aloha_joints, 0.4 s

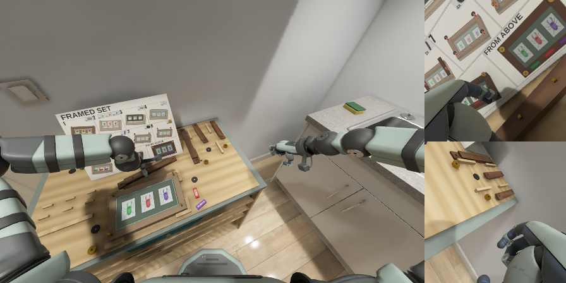R joints 155 45 5 117 12 -11 -65, 477 -272 970, -1 -1 -100, 82 57 -1, 28, tips 13 11 90, 13 67 91, 5 36 63, -8 34 56. L joints 125 46 43 120 69 26 13, 479 308 907, 0 0 -100, -82 -57 0, 81, tips 13 10 103, 20 -86 105, 5 -87 105, -9 -34 55. Torso joints 716. Base. Head 0 47. Camera 134 0 1449, 68 0 -73, 0 -100 0
[2.173, 0.801, 0.755, 2.101, 1.203, 0.452, 0.227, 1.00, 0.013, 0.010, 0.103, 0.020, -0.086, 0.105, 0.005, -0.087, 0.105, -0.009, -0.034, 0.055, 2.707, 0.786, 0.090, 2.047, 0.206, -0.193, -1.132, 0.35, 0.013, 0.011, 0.090, 0.013, 0.067, 0.091, 0.005, 0.036, 0.063, -0.008, 0.034, 0.056, 0.716, 0.000, 0.000, 0.000, 0.000, 0.819]

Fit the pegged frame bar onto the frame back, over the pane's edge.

[2.168, 0.803, 0.751, 2.100, 1.197, 0.459, 0.223, 0.93, 0.013, 0.004, 0.104, 0.020, -0.080, 0.106, 0.006, -0.082, 0.105, -0.009, -0.034, 0.055, 2.707, 0.786, 0.090, 2.047, 0.206, -0.193, -1.132, 0.35, 0.012, 0.011, 0.090, 0.013, 0.068, 0.091, 0.005, 0.036, 0.063, -0.008, 0.034, 0.056, 0.716, 0.000, 0.000, 0.000, 0.000, 0.819]
